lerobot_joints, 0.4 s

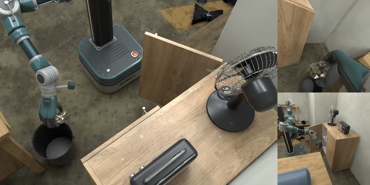R joints 43 101 -62 101 -118 45 -112, 435 -575 711, 8 7 -99, 68 -73 0, 56, tips 16 6 124, 21 78 125, 4 78 125, -13 75 122, -28 74 109. Torso joints 467. Camera 1000 -625 1973, -32 30 -90, 61 79 5
{"j1.pos": 43.0, "j2.pos": 101.3, "j3.pos": -61.8, "j4.pos": 100.6, "j5.pos": -118.4, "j6.pos": 45.0, "j7.pos": -111.6, "grip.pos": 59, "thumb_x.pos": 15.8, "thumb_y.pos": 6.5, "thumb_z.pos": 124.3, "index_x.pos": 21.0, "index_y.pos": 77.8, "index_z.pos": 125.5, "middle_x.pos": 4.0, "middle_y.pos": 77.6, "middle_z.pos": 125.2, "ring_x.pos": -12.6, "ring_y.pos": 75.0, "ring_z.pos": 122.0, "little_x.pos": -27.8, "little_y.pos": 73.7, "little_z.pos": 109.2, "t1.pos": 466.8}

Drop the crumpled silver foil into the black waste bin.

{"j1.pos": 38.9, "j2.pos": 99.1, "j3.pos": -73.3, "j4.pos": 97.0, "j5.pos": -130.8, "j6.pos": 37.1, "j7.pos": -95.2, "grip.pos": 43, "thumb_x.pos": 15.3, "thumb_y.pos": 13.9, "thumb_z.pos": 124.3, "index_x.pos": 21.0, "index_y.pos": 73.3, "index_z.pos": 124.8, "middle_x.pos": 4.0, "middle_y.pos": 75.3, "middle_z.pos": 124.6, "ring_x.pos": -12.4, "ring_y.pos": 73.8, "ring_z.pos": 121.7, "little_x.pos": -27.7, "little_y.pos": 74.2, "little_z.pos": 109.2, "t1.pos": 467.5}
